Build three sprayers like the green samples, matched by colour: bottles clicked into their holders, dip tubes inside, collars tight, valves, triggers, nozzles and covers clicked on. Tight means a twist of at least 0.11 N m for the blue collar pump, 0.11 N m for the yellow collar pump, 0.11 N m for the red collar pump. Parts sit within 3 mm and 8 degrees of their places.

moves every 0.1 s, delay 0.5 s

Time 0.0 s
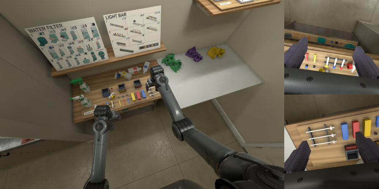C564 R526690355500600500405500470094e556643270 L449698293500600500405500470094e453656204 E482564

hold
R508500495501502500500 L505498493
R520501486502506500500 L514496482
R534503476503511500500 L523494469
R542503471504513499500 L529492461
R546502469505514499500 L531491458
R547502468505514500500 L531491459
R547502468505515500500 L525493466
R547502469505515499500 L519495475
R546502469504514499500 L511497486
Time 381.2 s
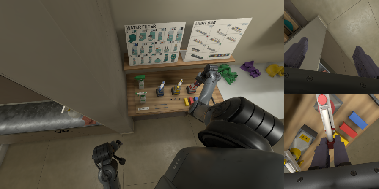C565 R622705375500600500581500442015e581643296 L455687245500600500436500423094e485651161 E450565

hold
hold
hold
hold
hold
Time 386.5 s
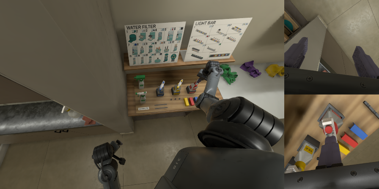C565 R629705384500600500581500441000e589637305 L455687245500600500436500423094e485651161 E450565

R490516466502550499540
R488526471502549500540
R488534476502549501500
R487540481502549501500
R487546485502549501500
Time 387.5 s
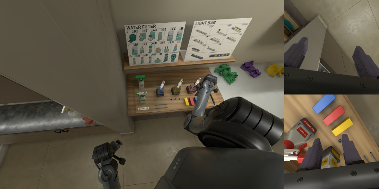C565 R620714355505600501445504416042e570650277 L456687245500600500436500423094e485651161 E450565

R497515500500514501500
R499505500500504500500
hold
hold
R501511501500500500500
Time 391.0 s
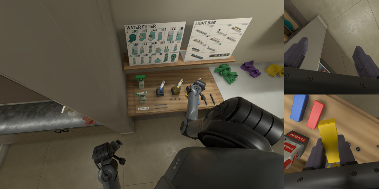C565 R608717354509600501439506421028e569651271 L456687245500600500436500423094e485651161 E450565

R481482530496454503500
R482489529496454503500
R482495527497457504500
R483502522499466505500
R486506517499476505500
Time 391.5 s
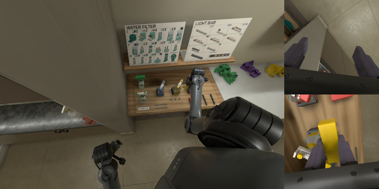C565 R598698368509600501523499403028e572650280 L455687245500600500436500423094e485651161 E450565

R493505509500487503500
hold
hold
hold
R499506500498500498500
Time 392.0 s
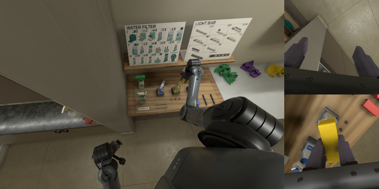C565 R589696381501600500581499442028e567646295 L455687245500600500436500423094e485651161 E450565

R498513500497500497500
R498514500497501496500
R498512500497501495500
R498509499497500495500
R498507499498500496500
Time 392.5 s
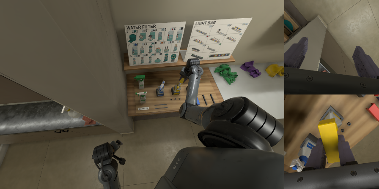C565 R588698382501600499583498445028e567646295 L456687245500600500436500423094e485651161 E450565

R499506499498500498500
R500504499499500499500
R501501500
R502500499
R502500499
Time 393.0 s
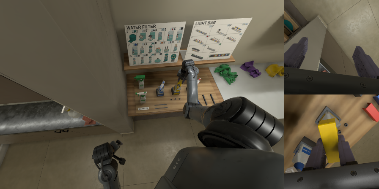C565 R587704382510599494582488444028e572645296 L456687245500600500436500423094e485651161 E450565

hold
R501502499
R501504499501500501500
R500506499504500505500
R500506500506500509500
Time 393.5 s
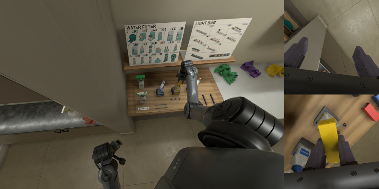C565 R587705381510599493582487445028e573645296 L455687245500600500436500423094e485651161 E450565

R500503500504500507500
hold
hold
hold
R499507498
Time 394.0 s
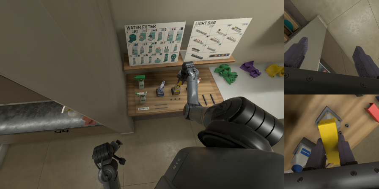C565 R587707381502600499583497444028e570646294 L456687244500600500436500423094e485651161 E450565

R498512496499500501500
R498517494
R497521493498500501500
R497521493
hold
hold
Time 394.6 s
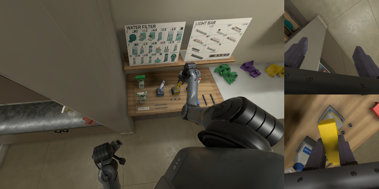C565 R587707381501600500583499444028e569646294 L456687245500600500436500423094e485651161 E450565

R498515495499500500500
R499510497
R500504499500500500500
R500499501
R500498502
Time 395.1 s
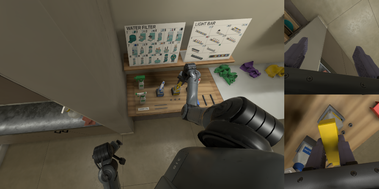C565 R587708381500600499583499444028e569647294 L456687245500600500436500423094e485651161 E450565

hold
hold
R500498501501500500511
hold
hold
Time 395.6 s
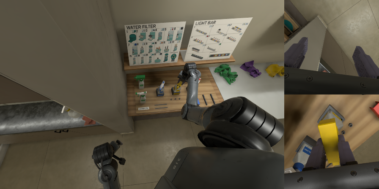C565 R587707381500600499583499444028e569646294 L455687245500600500436500423094e485651161 E450565

hold
hold
R500501499
hold
hold
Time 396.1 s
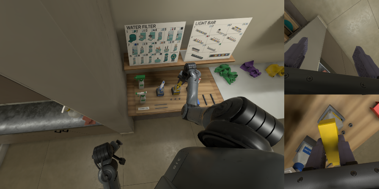C565 R587707381500600500583500444035e569646294 L455687245500600500436500423094e485651161 E450565

R500487500
R502474498500504500503
R511474489500518500500
R520484477500533500500
R526496470500544499500
R528507469500549500500
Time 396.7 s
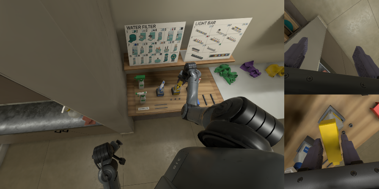C565 R587706381500600500583500444039e568646294 L456687245500600500436500423094e485651161 E450565

R528518470501551500500
R527527472501551500500
R527535475500551500500
R527541478500551500500
R527545481500550500500
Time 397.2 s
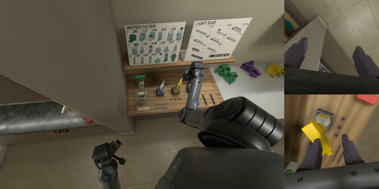C565 R596697371501600501542500409042e566649285 L455687245500600500436500423094e485651161 E450565

R527549484500550500500
R528551490500550500500e500495527
R528549494500548500500
R522539498500539500500
R516527500500528500500
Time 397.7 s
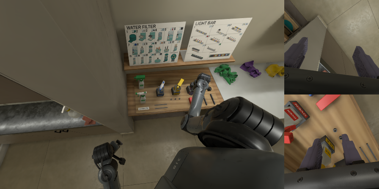C565 R612715357501600501448501414042e568650279 L456687245500600500436500423094e485651161 E450565

R508514502500515500500
R502504502
hold
hold
R500511501
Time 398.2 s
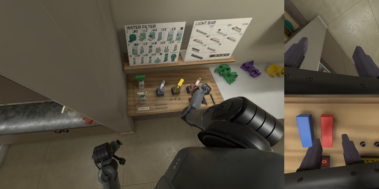C565 R625740352500600500402500482042e571646294 L456687245500600500436500423094e485651161 E450565

R500522501
R499522500
R499516500
R500509500
R500503500
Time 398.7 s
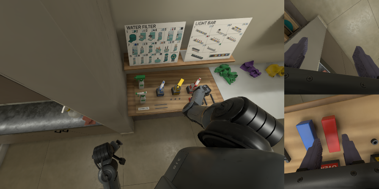C565 R627743353500600500400500490042e573645297 L455687245500600500436500423094e485651161 E450565

hold
R500500500500500500460
R500500500500500500460
R500500500500500500460
R500500500
